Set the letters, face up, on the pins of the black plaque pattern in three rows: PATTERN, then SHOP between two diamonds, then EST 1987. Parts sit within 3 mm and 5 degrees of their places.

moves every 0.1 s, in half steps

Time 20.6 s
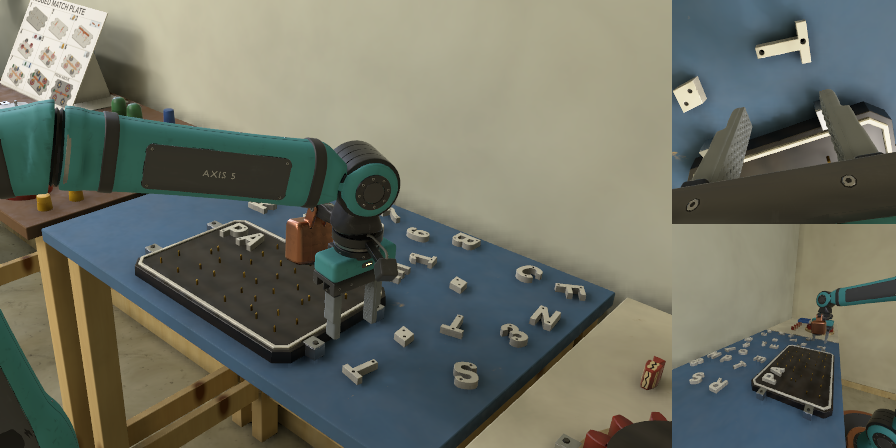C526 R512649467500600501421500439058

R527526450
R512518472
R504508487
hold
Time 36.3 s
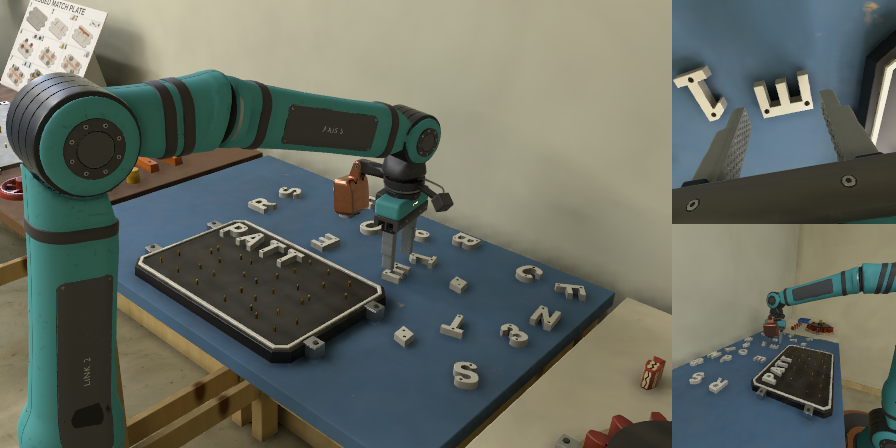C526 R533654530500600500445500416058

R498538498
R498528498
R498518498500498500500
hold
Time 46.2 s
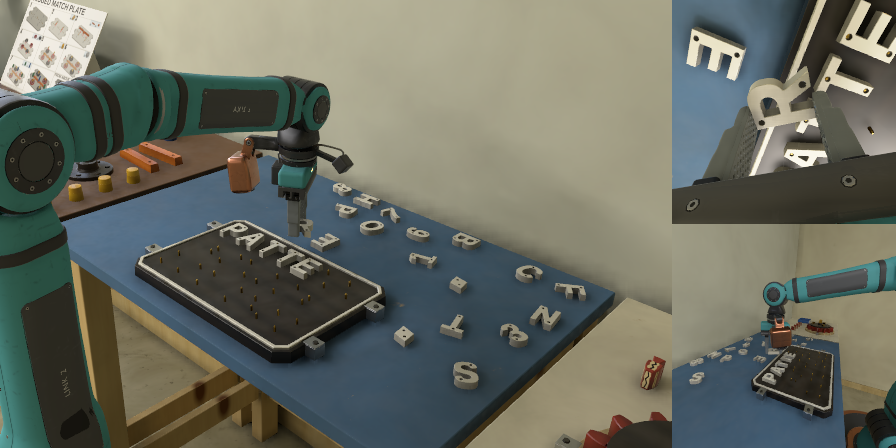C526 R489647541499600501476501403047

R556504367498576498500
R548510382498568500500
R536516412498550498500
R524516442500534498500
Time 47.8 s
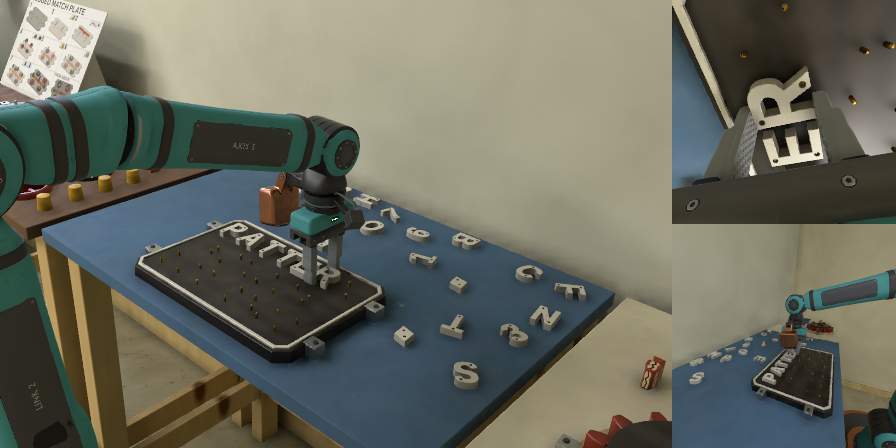C526 R500656517500600500432500427047

hold
hold
R500498498
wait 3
R498482498
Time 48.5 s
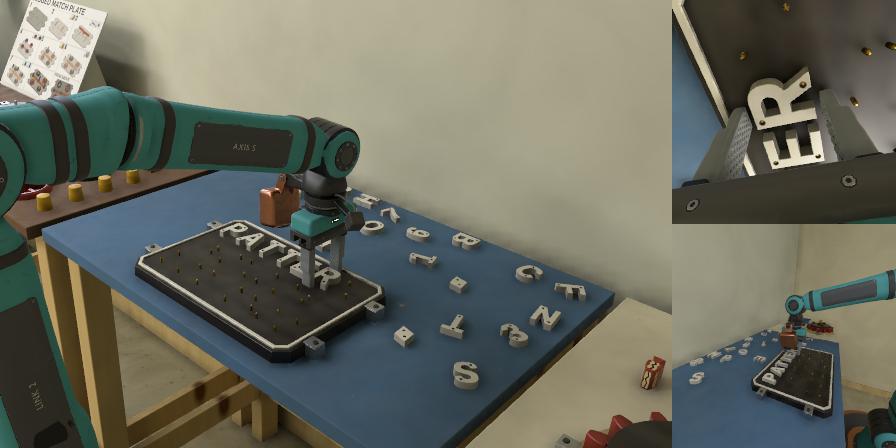C526 R500656517500600500432500427058

R500466498
R511456494
R527458492
R557470486500498500500
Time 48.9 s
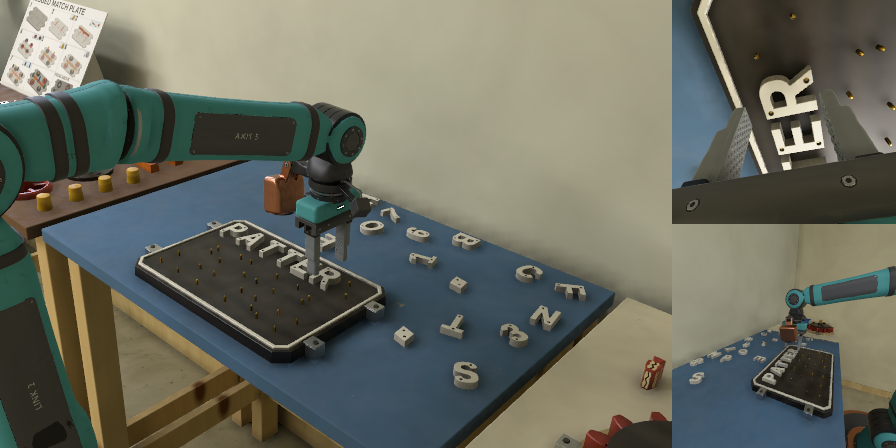C526 R503649516500600500432500426058

R584480482500496500500
R614490476500496500500
R629494472500496500500
R639496469500494498500
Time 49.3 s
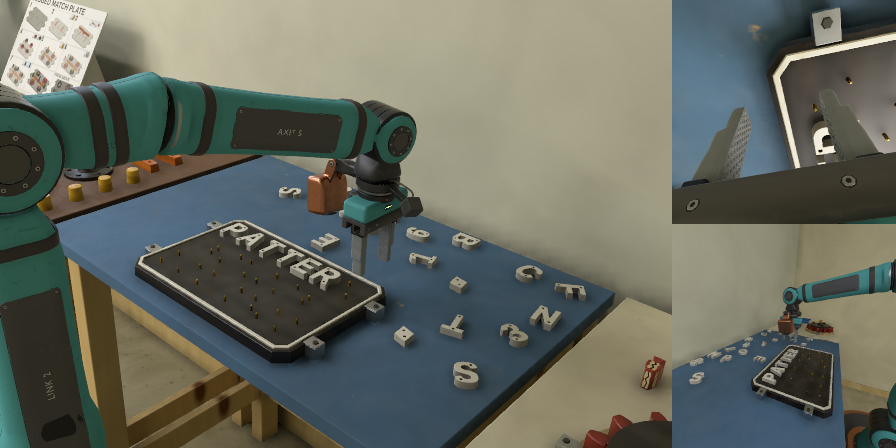C526 R523647512499600501434500425058

R641498469500494498500
R641498467500494498500
R641498469498494498500
R641498469498494498500
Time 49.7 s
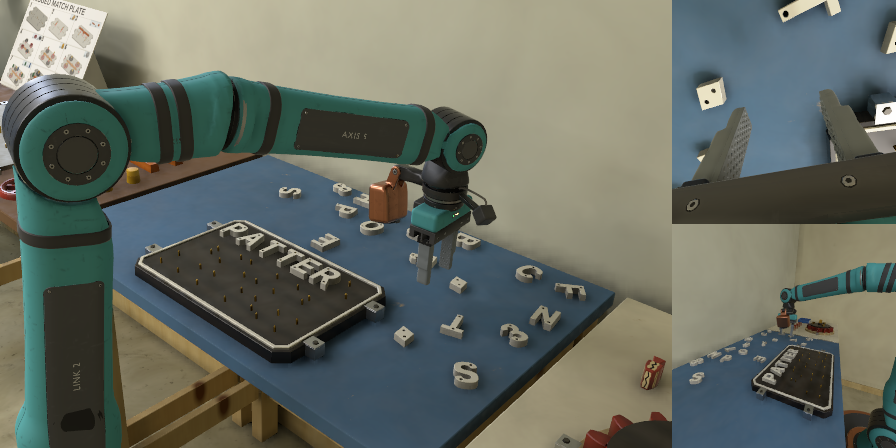C526 R549647507499600500437500422058

R639498469
R639498469500496498500
R637498469500494498500
R627506472500494498500
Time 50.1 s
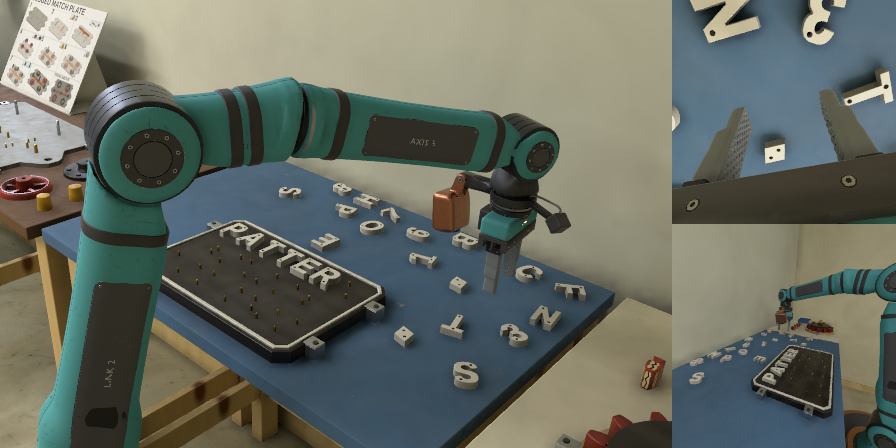C526 R574647501499600500440500420058

R612516477500496498500
R580522483
R553524487500498498500
R525514492
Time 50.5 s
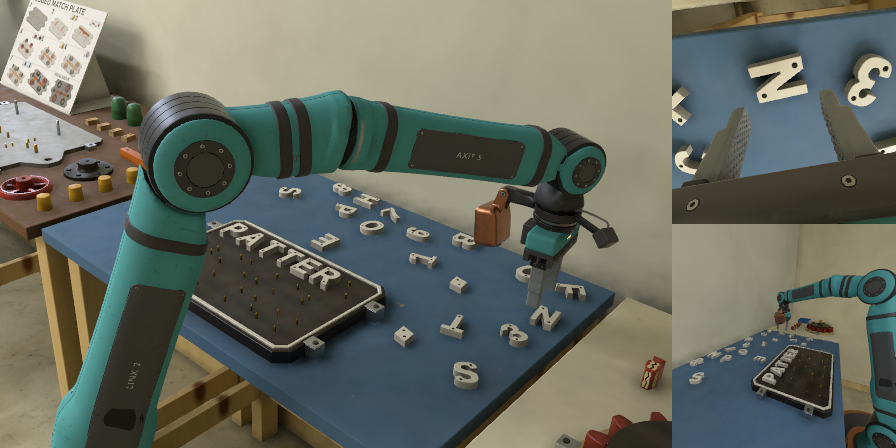C526 R589652498500600500441500419058

hold
hold
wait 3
R496498501
hold
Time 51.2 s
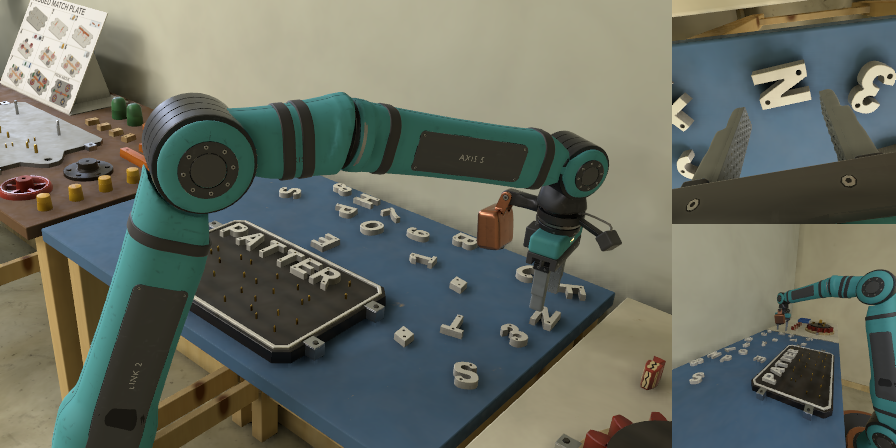C526 R590652498500600500441500419058

hold
hold
R496512499
R496528499500498500500
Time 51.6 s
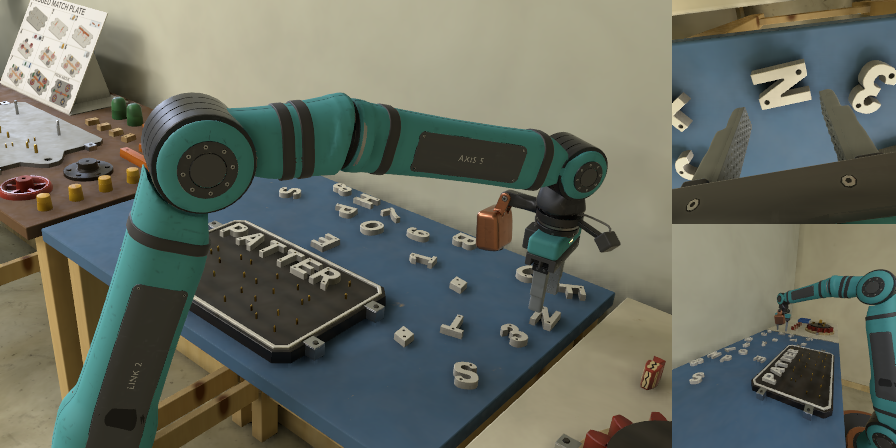C526 R589654498500600500441500419058

R496538499
R498538498
R498526498
R498516498
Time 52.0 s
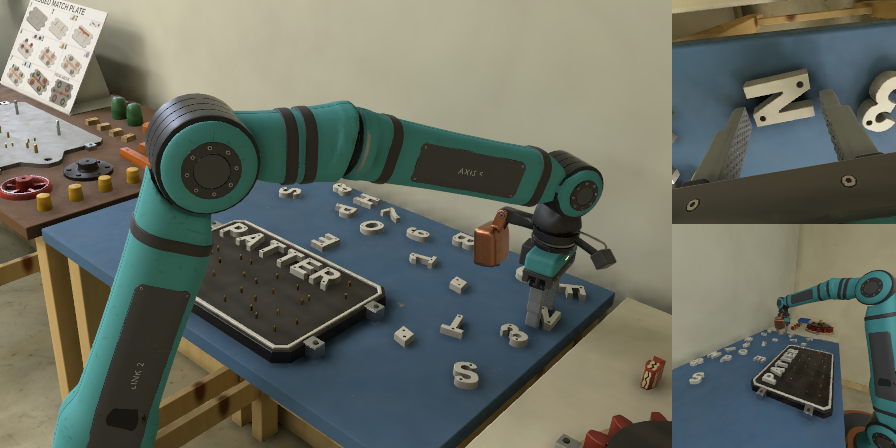C526 R589660498500600500442500419058

hold
hold
hold
R498498498500500500482
hold
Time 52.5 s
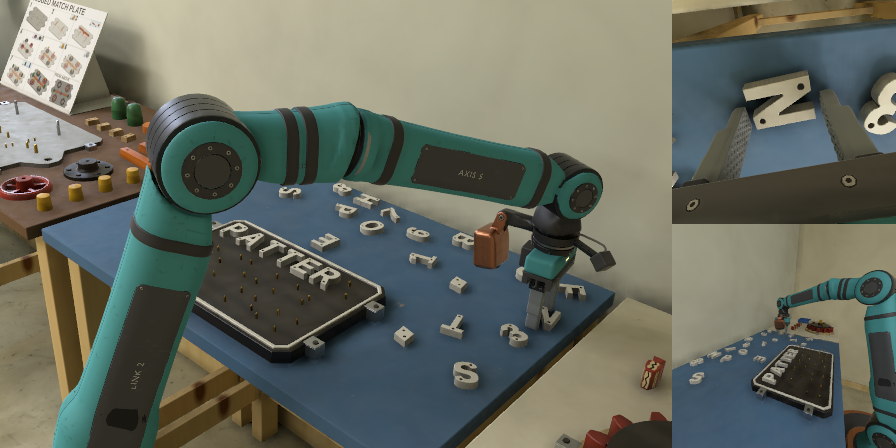C526 R589661498500600500442500419058

hold
hold
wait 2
R498482500500500500490
R496464501
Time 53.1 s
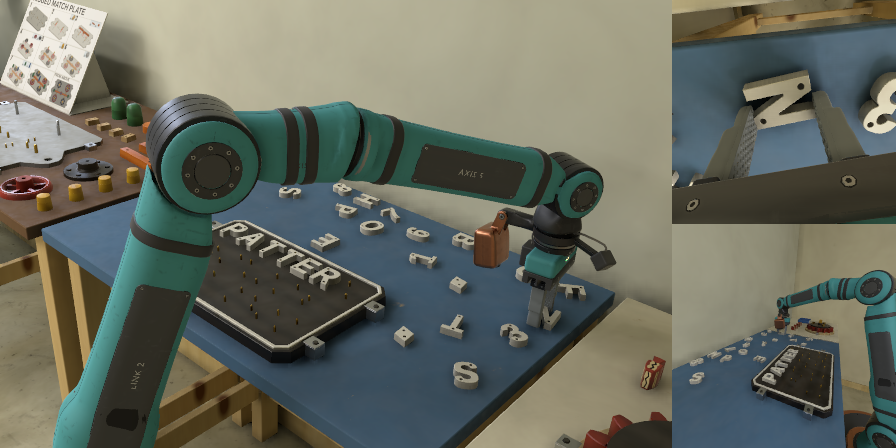C526 R589660498500600500442500419047

R484442500
R466432503500502500500
R436438507500504500500
R409452511500504500500
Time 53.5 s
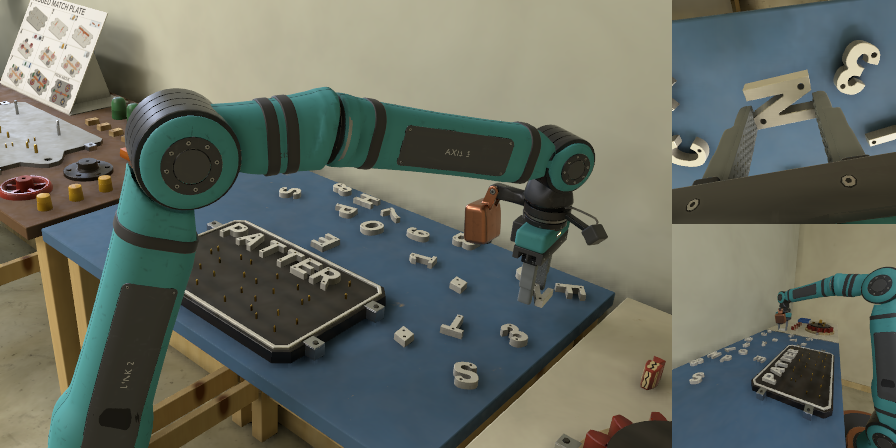C526 R584650499500600500441500419047

R379470513500504500500
R361484515500506500500
R353494516500506500500
R351498516500506500500
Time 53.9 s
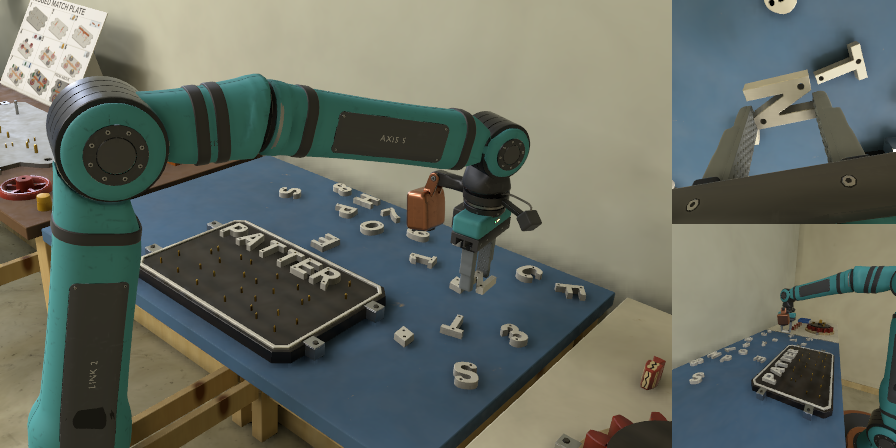C526 R558647502501600500438500421047

R351498516500506502500
R349496517502508502500
R349496517502508502500
R351498516502506500500
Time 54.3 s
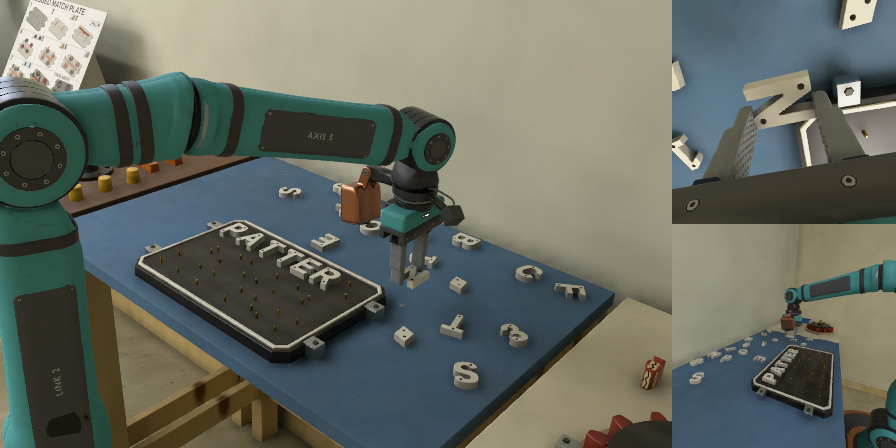C526 R534647505500600500435500424047

R363504515500506500500
R381510514
R411516510500504502500
R440516506
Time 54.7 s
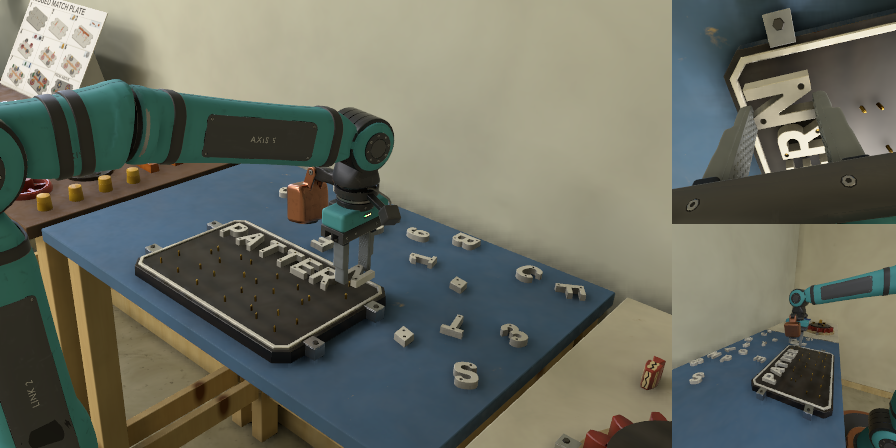C526 R511649507501600500433500426047

R470510502
R488504502
hold
hold
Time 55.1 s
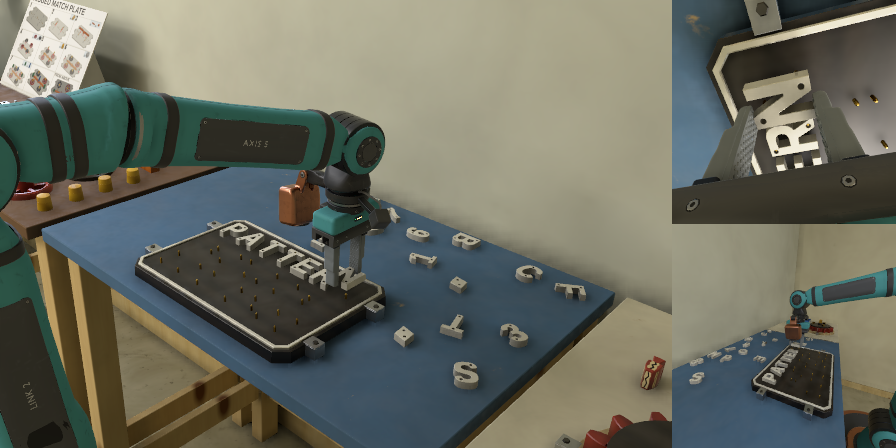C526 R509650508500600500432500426047

hold
R500504500500502500500
R500512500
R500518500500502500500
R500518500
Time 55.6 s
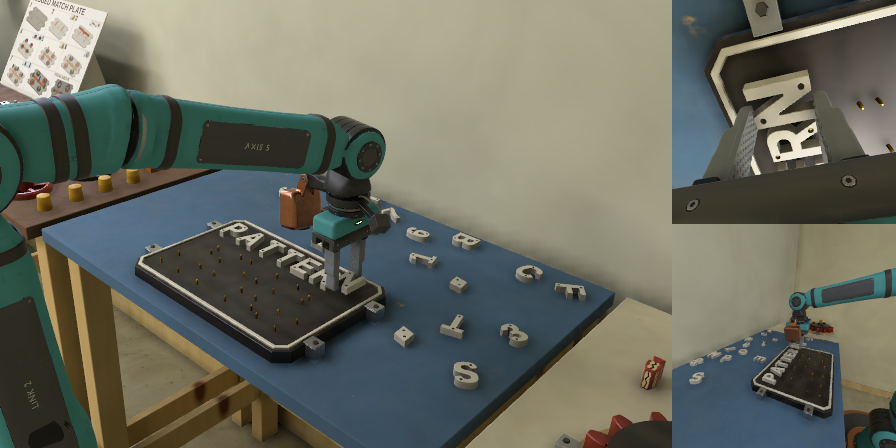C526 R509653508500600500432500427047

R498516500
R498514498
R498510498
R500506498500500500511
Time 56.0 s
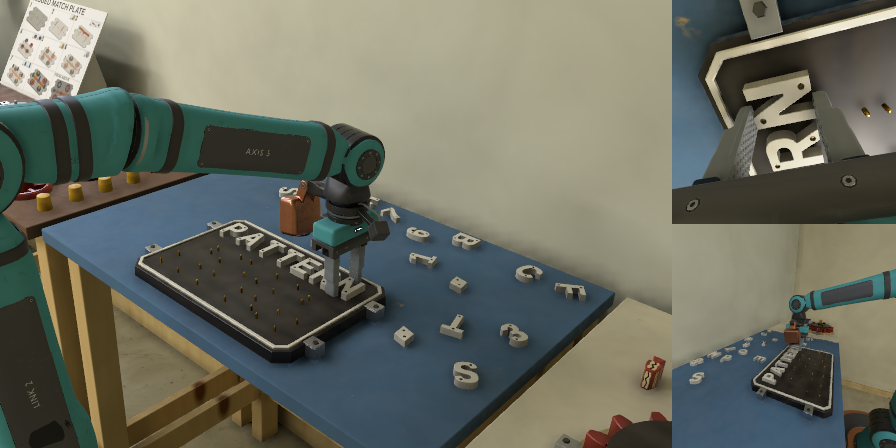C526 R509656508500600500431500427048

hold
R498500498
hold
R498498498
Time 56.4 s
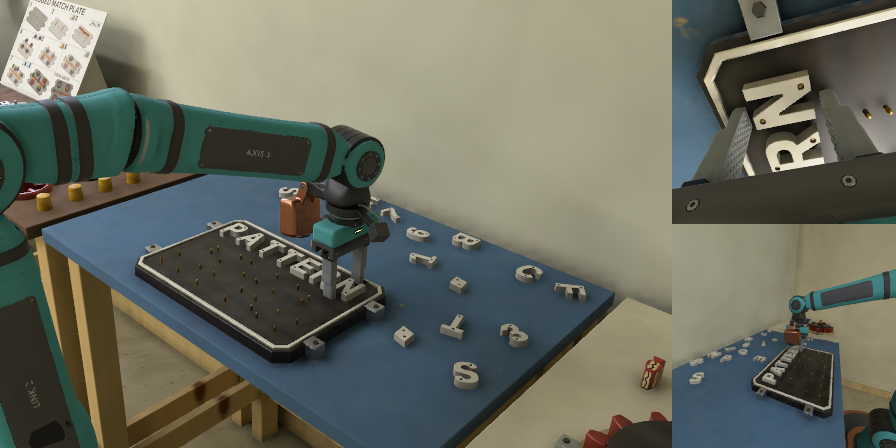C526 R509656508500600500431500427058

hold
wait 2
R498482498
R500468500
R510458503500502500500
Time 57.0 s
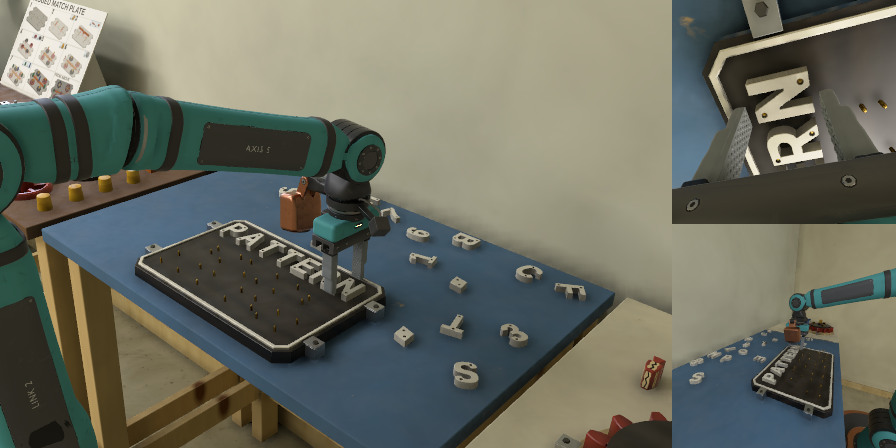C526 R509653508500600500431500427058

R527460506
R556468512500504500500
R583478519500506500477
R611488527500510500500
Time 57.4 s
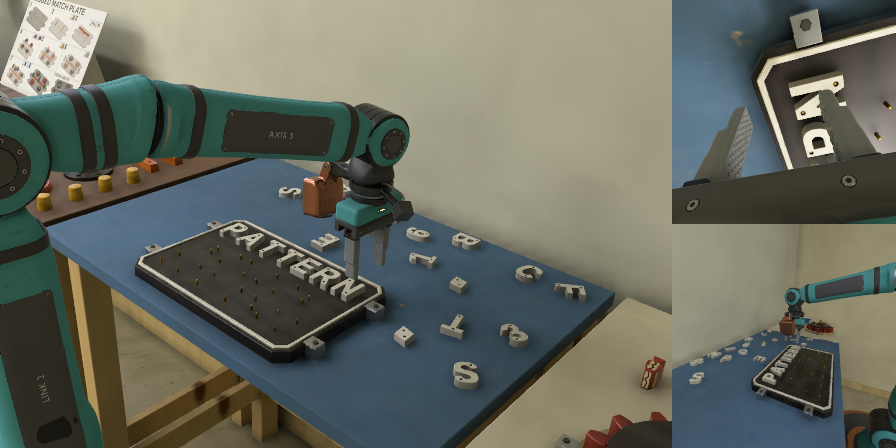C526 R518648510500600500430500429056

R627494531500510500500
R636498532500512498500
R636500532502510498500
R625506531502510498500
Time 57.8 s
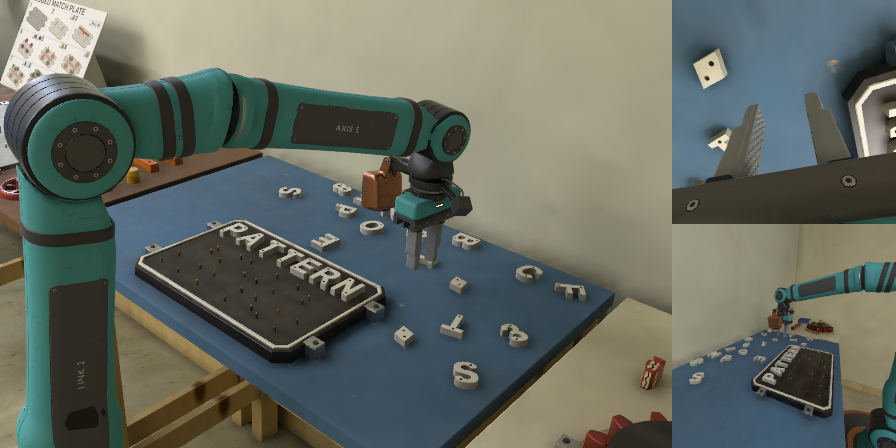C526 R545648517500600500425500434035

R609514527500508498500
R579522519500506498500
R550524513500504498500
R525516505
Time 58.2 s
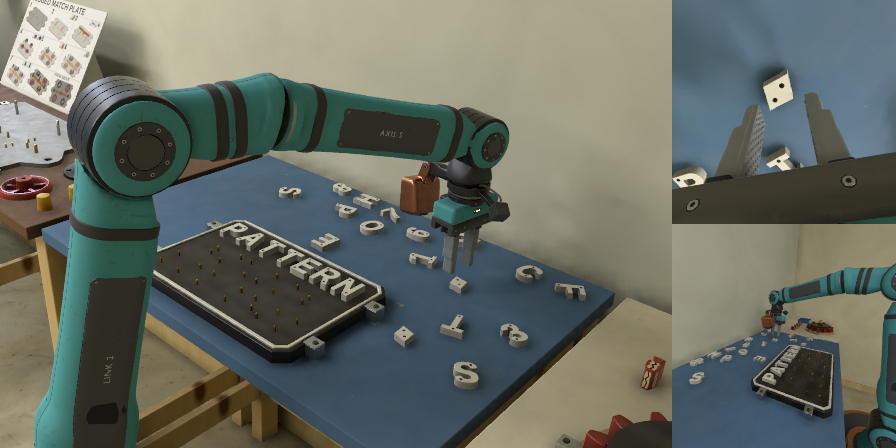C526 R559652521500600500422500437035

hold
hold
hold
R496512499500502500500
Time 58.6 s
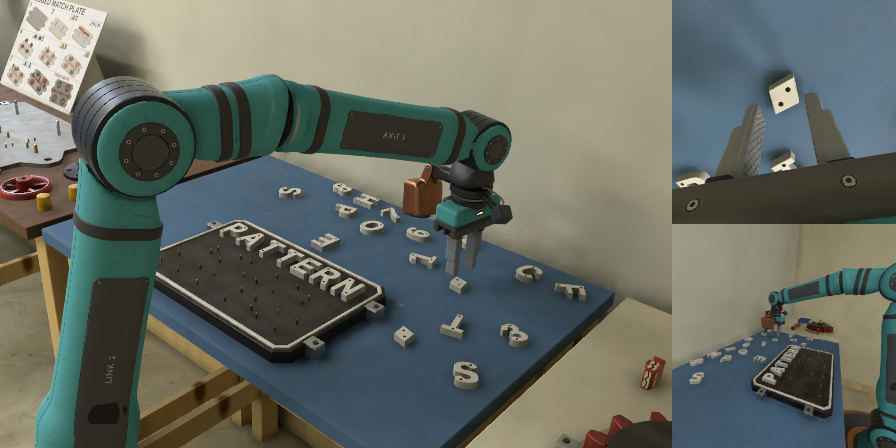C526 R559653521500600500422500437035

R496526499
R496536501
R498536500
R498526500
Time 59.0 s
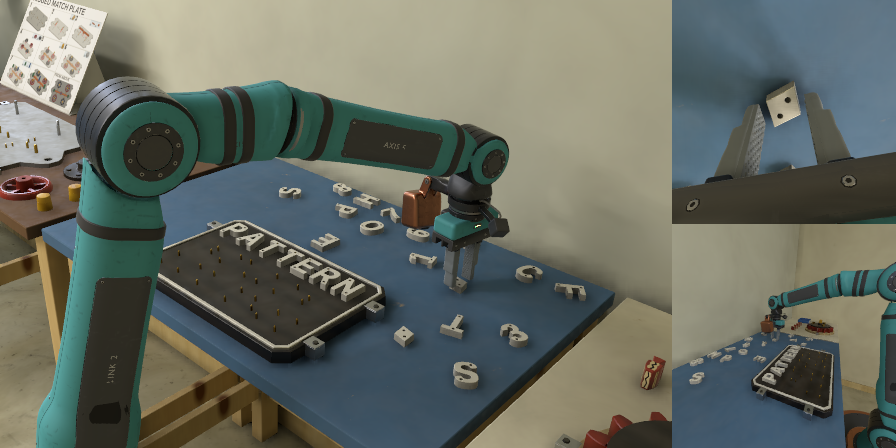C526 R559658521500600500421500438035

R498518498
hold
hold
hold
R498496498500500500482
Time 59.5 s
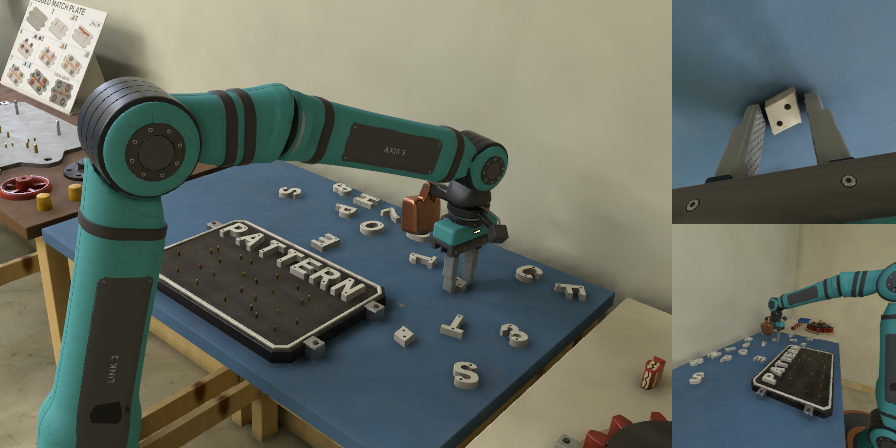C526 R559661521500600500422500438035

hold
hold
hold
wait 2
R498482500500500500490
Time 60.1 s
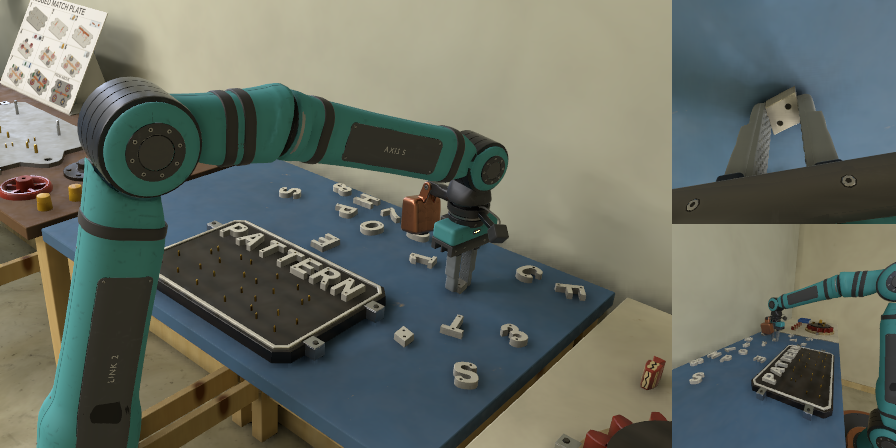C526 R559661521500600500422500438024

R496464501
R484442500500502500500
R466434503500506500500
R437438509502512498500
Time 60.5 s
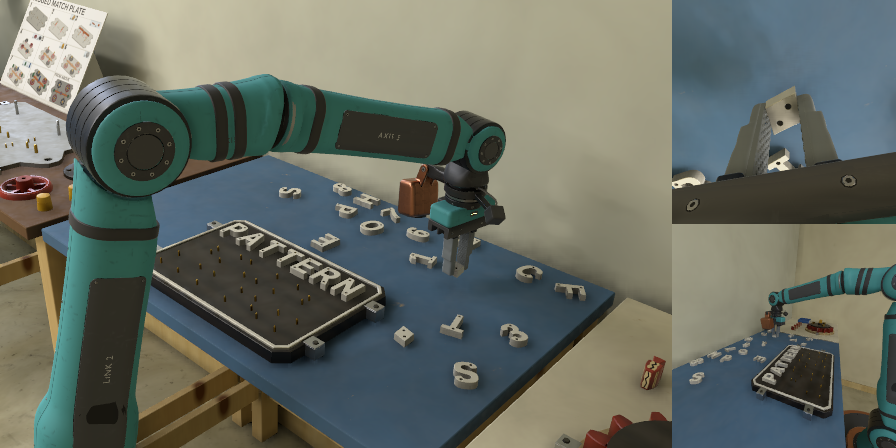C526 R556651521500600500420500440024

R407452513500520500500
R377472519500526500500
R359486519500528500500
R352496522500530500500
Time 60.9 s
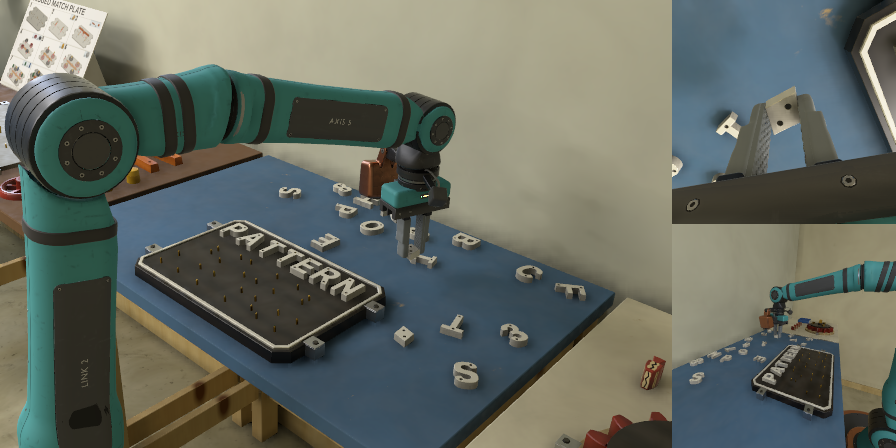C526 R534647525501600499412500453024

R349496521502530502500
R350498523502530502500
R347498521502530502500
R348498523500532502500
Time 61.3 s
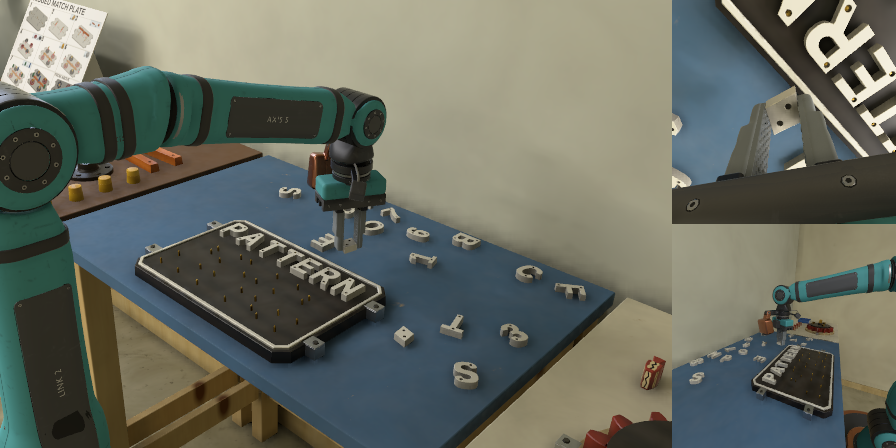C526 R511647528501600500405501468024

R348498523500532502500
R348498523500532502500
R347498521502530502500
R349498521502530502500
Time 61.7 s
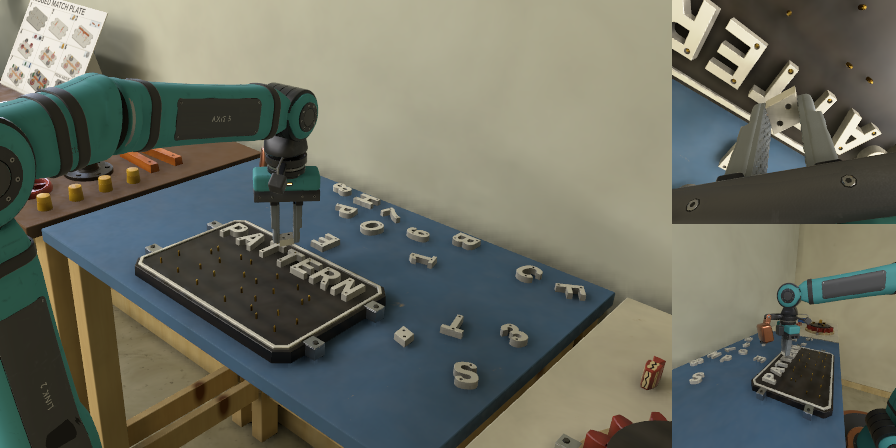C526 R484647532501600499401501488024

R352498522502530502500
R362504521500528502500
R377510519500526502500
R409516513500520502500
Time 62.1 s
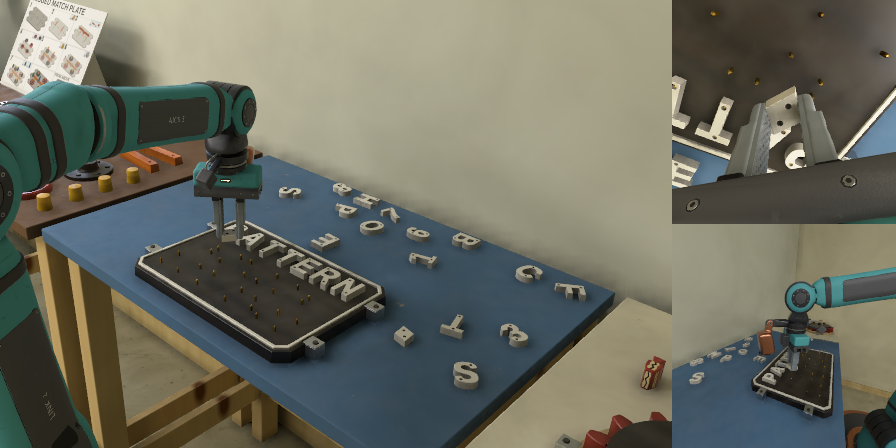C526 R456648536501600500400501507024

R441518508500512502500
R470512504500506502500
hold
hold
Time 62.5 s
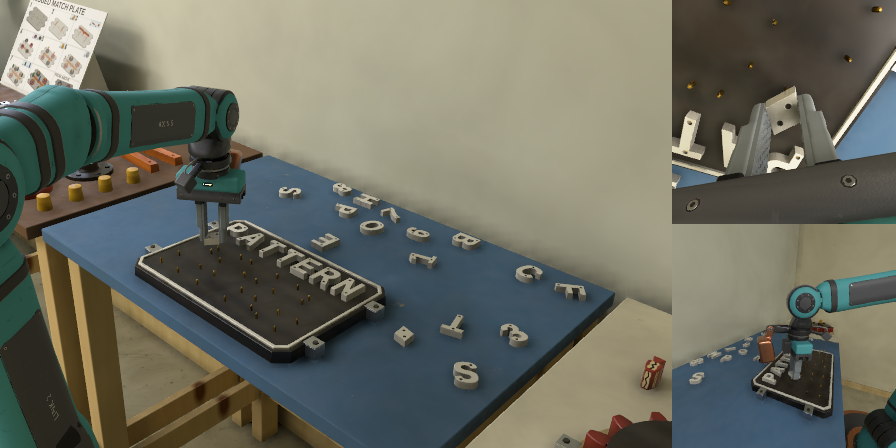C526 R451650537500600500401500511024

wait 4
R500500498
hold
hold
hold
R502508498
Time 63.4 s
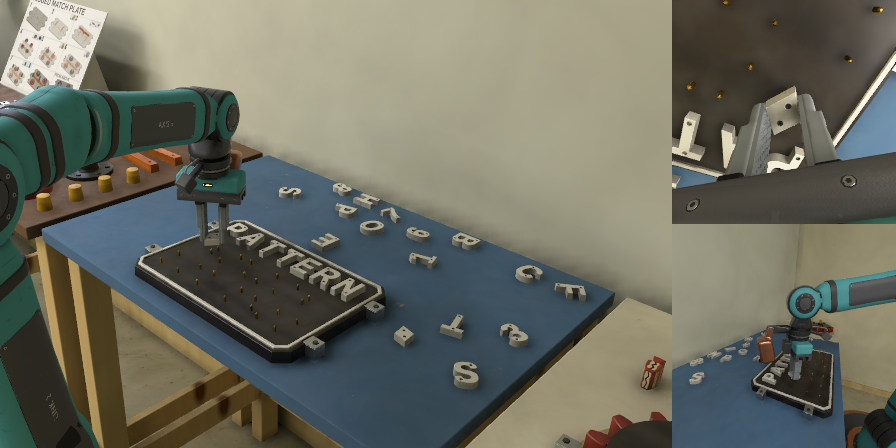C526 R451651537500600500401500511024

R502518498
R502524498
R500524500
R500518498
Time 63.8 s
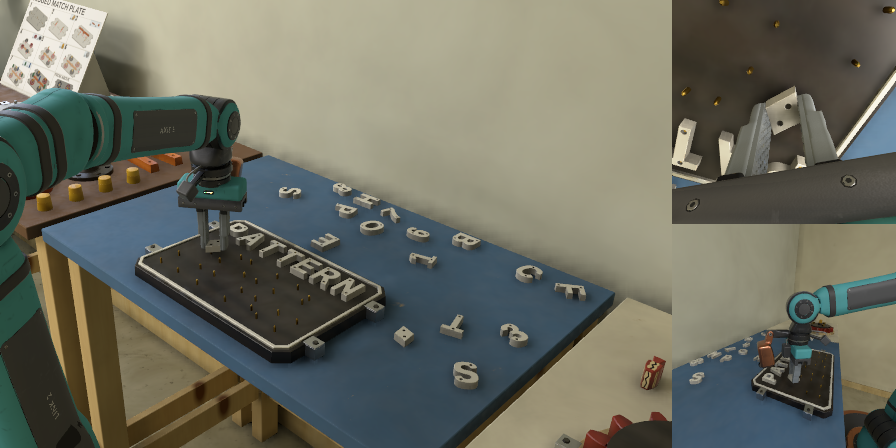C526 R451655537500600500401500511024

R500510498502500500511
R500504498
hold
hold
